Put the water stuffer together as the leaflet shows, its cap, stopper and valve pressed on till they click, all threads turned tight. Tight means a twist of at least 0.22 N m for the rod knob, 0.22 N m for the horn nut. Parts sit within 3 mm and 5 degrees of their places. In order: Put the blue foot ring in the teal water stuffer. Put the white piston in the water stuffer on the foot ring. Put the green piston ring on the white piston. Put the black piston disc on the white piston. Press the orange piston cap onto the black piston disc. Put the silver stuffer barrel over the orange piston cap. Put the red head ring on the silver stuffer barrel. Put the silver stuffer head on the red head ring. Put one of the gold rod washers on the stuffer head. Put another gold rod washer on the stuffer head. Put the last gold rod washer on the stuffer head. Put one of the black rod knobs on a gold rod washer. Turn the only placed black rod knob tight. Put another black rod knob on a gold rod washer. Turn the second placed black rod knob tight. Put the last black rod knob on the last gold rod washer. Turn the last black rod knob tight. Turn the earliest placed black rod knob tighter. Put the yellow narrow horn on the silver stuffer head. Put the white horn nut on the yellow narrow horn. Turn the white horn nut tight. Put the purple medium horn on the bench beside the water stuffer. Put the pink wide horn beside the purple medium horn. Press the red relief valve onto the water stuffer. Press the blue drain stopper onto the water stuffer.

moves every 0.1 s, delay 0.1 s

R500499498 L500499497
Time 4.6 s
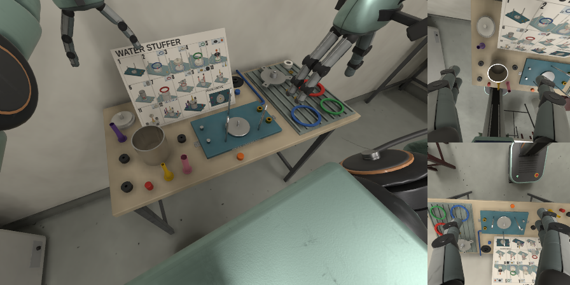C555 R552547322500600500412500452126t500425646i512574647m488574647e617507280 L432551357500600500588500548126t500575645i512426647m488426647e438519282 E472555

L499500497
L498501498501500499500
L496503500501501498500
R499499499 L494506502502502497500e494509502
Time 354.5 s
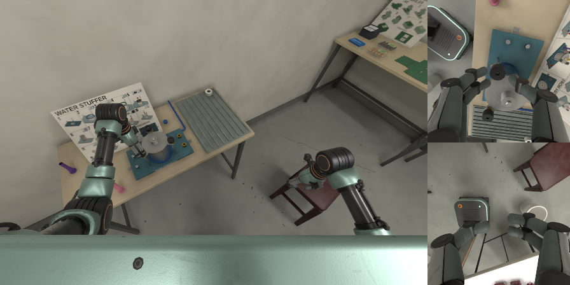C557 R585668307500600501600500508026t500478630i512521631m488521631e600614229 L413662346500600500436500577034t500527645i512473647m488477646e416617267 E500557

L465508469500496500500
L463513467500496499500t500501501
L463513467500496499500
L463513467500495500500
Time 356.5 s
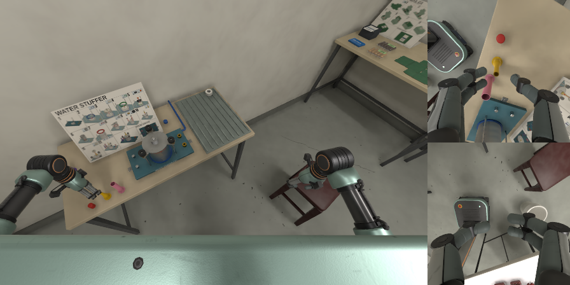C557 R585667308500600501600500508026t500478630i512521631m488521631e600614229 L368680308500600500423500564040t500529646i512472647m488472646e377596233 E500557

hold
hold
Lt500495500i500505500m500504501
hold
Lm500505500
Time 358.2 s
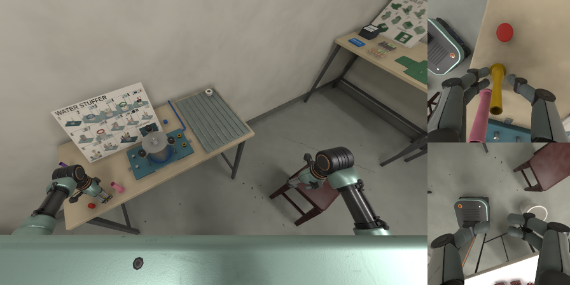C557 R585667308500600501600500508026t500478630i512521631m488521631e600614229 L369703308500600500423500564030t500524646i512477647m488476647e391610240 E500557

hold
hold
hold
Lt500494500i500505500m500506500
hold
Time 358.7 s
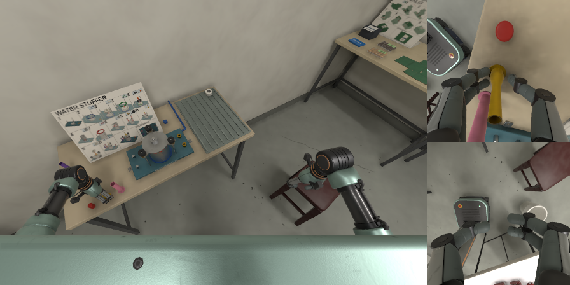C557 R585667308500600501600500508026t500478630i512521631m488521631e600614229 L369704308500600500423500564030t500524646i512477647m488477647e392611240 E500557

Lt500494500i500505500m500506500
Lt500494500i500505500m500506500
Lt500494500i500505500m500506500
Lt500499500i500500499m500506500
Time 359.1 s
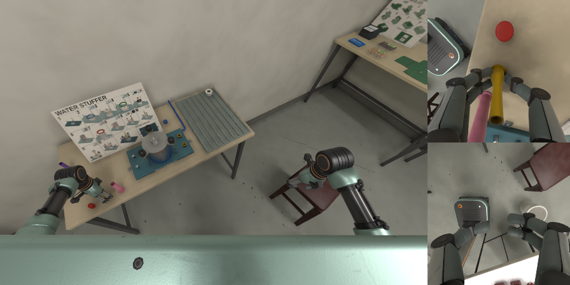C557 R585667308500600501600500508026t500478630i512521631m488521631e600614229 L369704308500600500423500564016t500517646i512482647m488484647e392611240 E500557

Li500500499m500506499
Lt500493497i500505498m500503498
Lt500487495i500510498m500505498
Lt500485494i500511497m500506497
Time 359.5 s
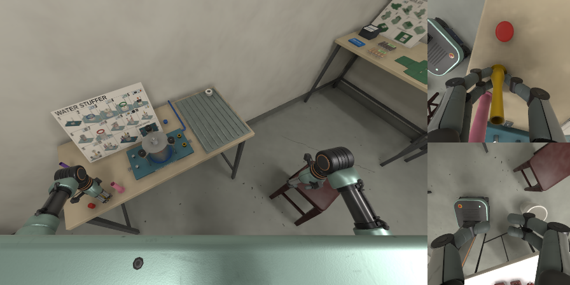C557 R585667308500600501600500508026t500478630i512521631m488521631e600614229 L369704308500600500423500564013t500515646i512482647m488488646e392611240 E500557

Lt500487495i500512496m500507497
hold
L500491499i500513496
L500476499m500505498
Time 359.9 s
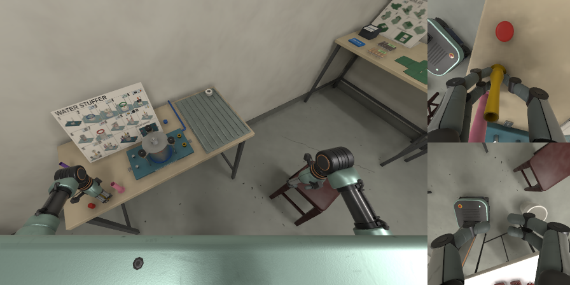C557 R585667308500600501600500508026t500478630i512521631m488521631e600614229 L369704308500600500423500564011t500514645i512482647m488489646e392611240 E500557

L501462502
L503455507t500488495i500514495
L505454518t500486494i500515494m500506497
L509460530t500485493i500517494m500508497
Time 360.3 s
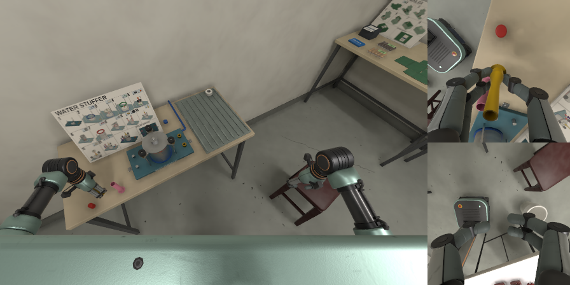C557 R585667308500600501600500508026t500478630i512521631m488521631e600614229 L370687311500600500423500564011t500514645i512482647m488489646e385605236 E500557

L512465538t500487494i500515494m500506498
L514468539500499500500t500489495i500513495m500503499
L518470539i500514495
L523473538t500489496
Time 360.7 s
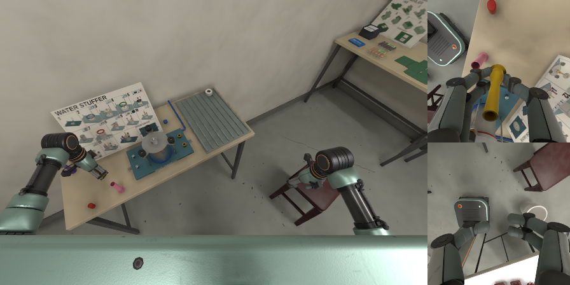C557 R585667308500600501600500508026t500478630i512521631m488521631e600614229 L376671329500600500423500564011t500513645i512482647m488490645e388606250 E500557

L529477536
L535480534
L538484531
L541487530
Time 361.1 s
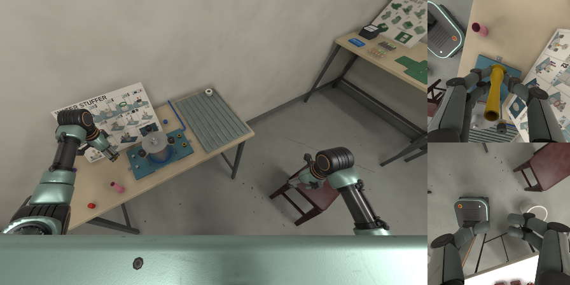C557 R585667307500600501600500508026t500478630i512521631m488521631e600614229 L390663345500600500423500564011t500514645i512482647m488490645e401610266 E500557

L543489529
L542490528
L543490527
L543490527
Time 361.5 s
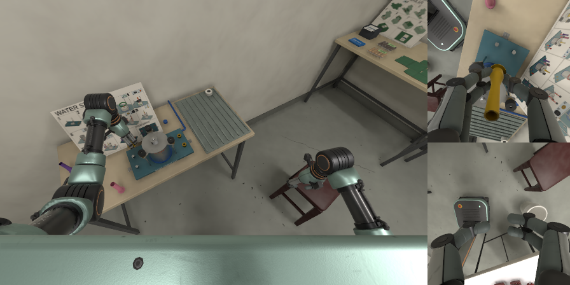C557 R585667307500600501600500508026t500478630i512521631m488521631e600614229 L406659356500600500423500564011t500514645i512482647m488490645e413611276 E500557

L540491525
L536492522
L529494518501499500500
L520497513
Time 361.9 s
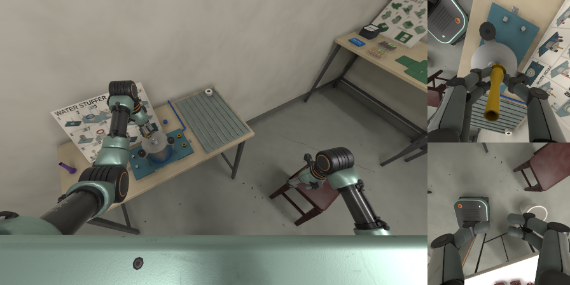C557 R585668307500600501600500508026t500478630i512521631m488521631e600614229 L423655367500600500423500564011t500514645i512482647m488490645e427607287 E500557

L512501507
L505507502
L501509499
L499507499
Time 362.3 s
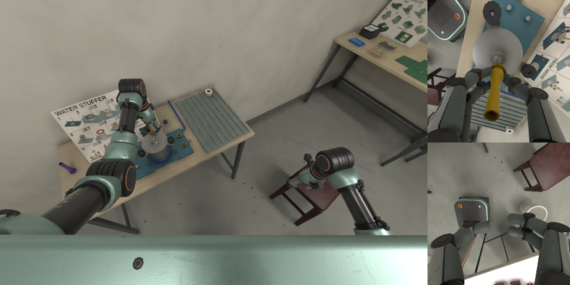C557 R585667307500600501600500508026t500478630i512521631m488521631e600614229 L428657370500600501422499563011t500514645i512482647m488490645e432605290 E500557

L499504499
L499502499500500500500
L499501499m500502500
L499500499
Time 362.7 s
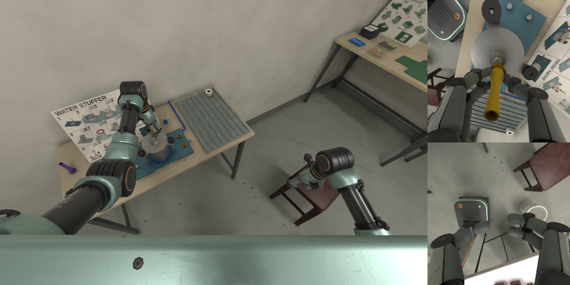C557 R585667307500600501600500508026t500478630i512521631m488521631e600614229 L428659370500600500422500563011t500514645i512482647m488490645e432605290 E500557

hold
hold
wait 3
L499500498
hold
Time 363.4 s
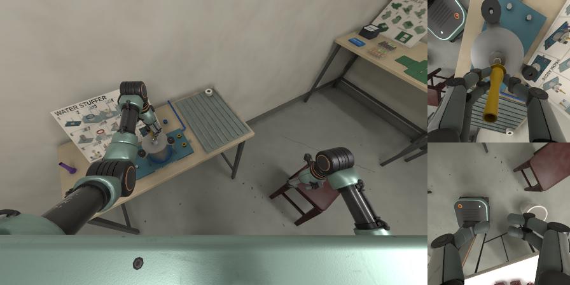C557 R585667307500600501600500508026t500478630i512521631m488521631e600614229 L428659370500600500422500563011t500513645i512482647m488489646e432605290 E500557

hold
hold
L499499498499500500500
L498500496499500499500
L497500495499500499500
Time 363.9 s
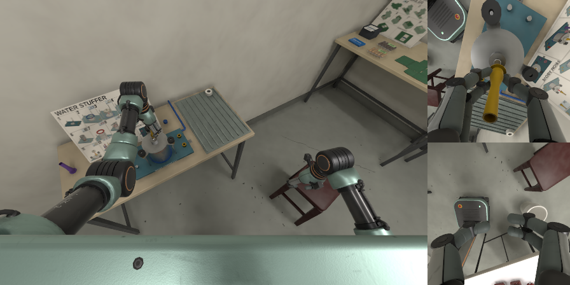C557 R585667307500600501600500508026t500478630i512521631m488521631e600614229 L427660370500600500422500563011t500513645i512482647m488489646e432605290 E500557

L496501495498500499500
L496501495498500499500
L496501495498500499500
L497502495
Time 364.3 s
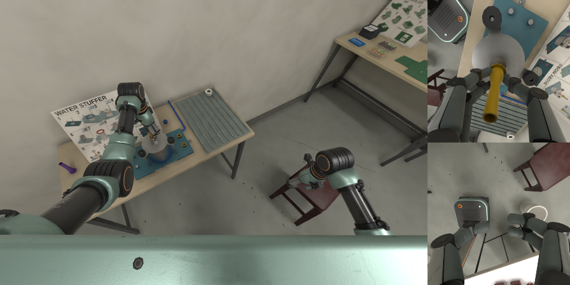C557 R585667307500600501600500508026t500478630i512521631m488521631e600614229 L426661368502600497422503563011t500513645i512482647m488489646e430605290 E500557

L497503496499500499500
L498504497
L499504498i500515494m500503499
L500505498
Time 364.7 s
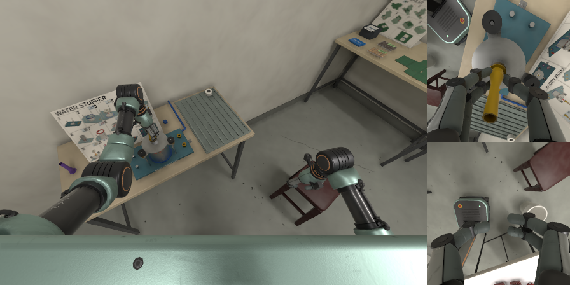C557 R585667307500600501600500508026t500478630i512521631m488521631e600614229 L425662367503600496422505563011t500513645i512482647m488489646e429605290 E500557

L500505499
L500504499
L499502499
L499501499
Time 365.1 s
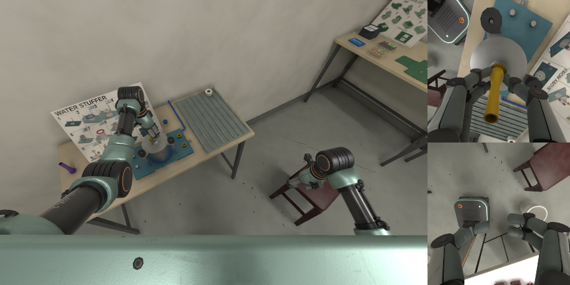C557 R585667307500600501600500508026t500478630i512521631m488521631e600614229 L425665367503600496422505563011t500514646i512482647m488489646e430606290 E500557

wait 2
Rt500499500
Rt500493507i500507507m500507507
Rt500476516i500524515m500524515
Rt500462516i500537515m500537515
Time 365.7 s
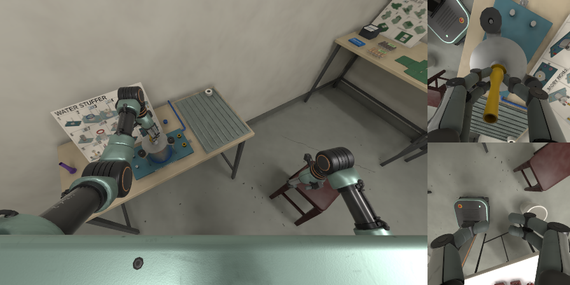C557 R585668307500600501600500508035t500473634i512525636m488526636e600614229 L425665367503600496422505563011t500514646i512482647m488489646e429605290 E500557

Rt500458508i500540508m500540508
Rt500470500i500526502
Ri500517499m500517499
Rm500508499
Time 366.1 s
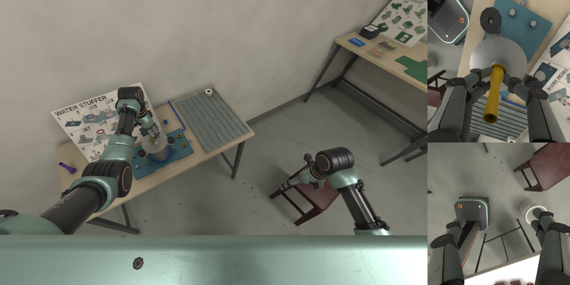C557 R585667307500600501600500508124t500428646i512568648m488568648e600614229 L425665367503600496422505563011t500514646i512482647m488489646e429605290 E500557

hold
R501500500500498500500t500506500i500495499m500495499 Lt500492497i500511496m500502499
R506502503500489500500t500513500i500488500m500488500 Lt500498499i500503499m500501500
R512505506500480500500t500513500m500489500 L500499499t500501500i500499500m500499500
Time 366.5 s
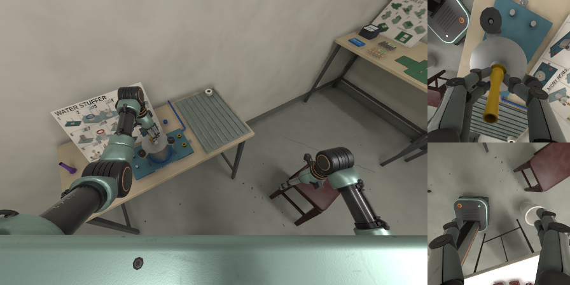C557 R586668308499600500599501511124t500429646i512570647m488570647e600614229 L425665367503600496422505563011t500514646i512481647m488489646e429605290 E500557

R518508508500472500500t500509500i500489500m500489500 L500498499t500502500i500498500m500497500
R520510510500468500500t500506500i500489500m500490500 L500495499t500503500i500497500m500496500
R521510511501466499500t500505500i500489500m500490500 L500483498501500501500t500505500i500496500m500494500
R520509510501467499500t500505500i500489500m500490500 L499469497t500508500i500494500m500490501
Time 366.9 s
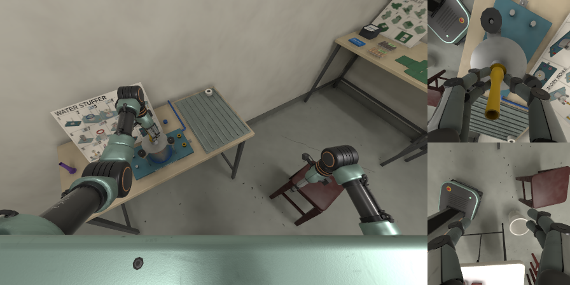C557 R594672312499600500586501551097t500442646i512555647m488556647e603612232 L425663367502600496422505563017t500517646i512478647m488486646e429605290 E500557

R520509509500467500500t500506500i500489500m500489500 L498459495502500501500i500497500
R520509510500467500500t500507500i500489500m500489500 L496458490503500501500i500501499
R521510510500466499500t500508500i500489500m500489500 L491471476502500501500m500498500
R520510510501466499500t500508500i500496500m500496500 L487489463501500501500i500502500
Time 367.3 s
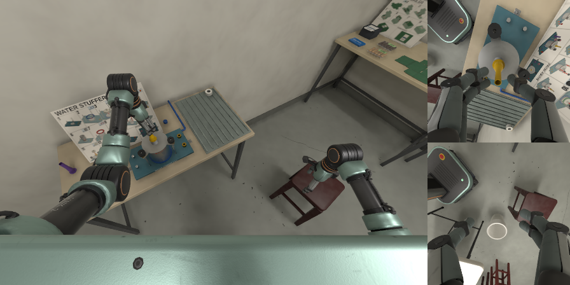C557 R603677317500600500550501586076t500449646i512542647m488543647e605611237 L424647364500600500422500563030t500524646i512476647m488478647e428607288 E500557

R519509510501467500500t500508500i500496500m500495500 L490506458
R518508509500468500500t500509500 L499514461
R514506507500475500500t500498499m500498499 L511513477
R510505505500483500500t500502499i500495499m500495499 L517509491
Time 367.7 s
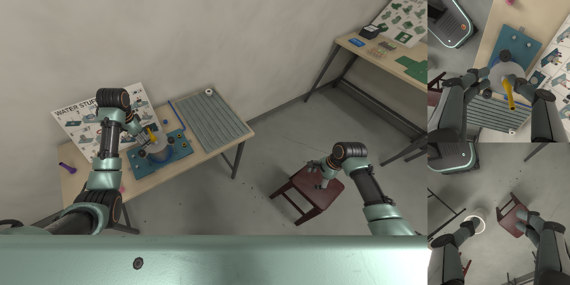C557 R611681322499600500505500600061t500459646i512537647m488537647e606611243 L422650348500600500422499563030t500524646i512477647m488478647e423616273 E500557

R507503503500490499500i500499500m500499500 L514505498
R503501501500495499500t500506500i500497500m500497500 L508503499
Rt500504500i500501500m500501500
hold
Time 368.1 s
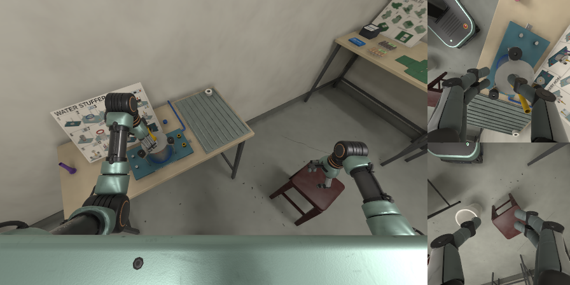C557 R613682323500600499491501600057t500461645i512535647m488535647e605611244 L427652347500600500422500563030t500524646i512477647m488477647e427618271 E500557

Ri500502500m500502500
L499499499
R500499500
hold
